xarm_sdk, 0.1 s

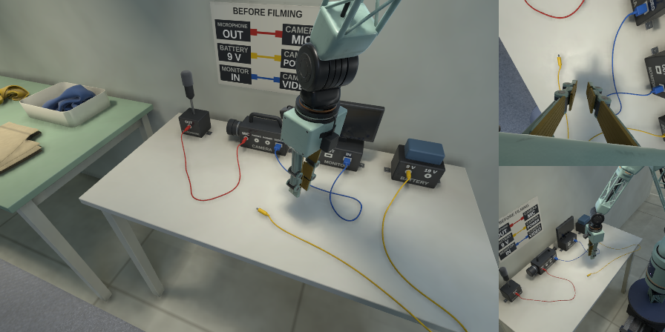R 615 14 116, 8 0 -100, 38 -92 3, 27. Base. Camera 162 279 631, 73 -20 -66, -28 -96 -3
arm.set_servo_cartesian([614.6, 13.8, 115.5, 178.5, -4.2, 22.5])
arm.set_gripper_position(131)
base.move(0.0, 0.0, 0.0)

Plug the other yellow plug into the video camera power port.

arm.set_servo_cartesian([620.7, 73.7, 102.8, 180.0, -5.1, 32.3])
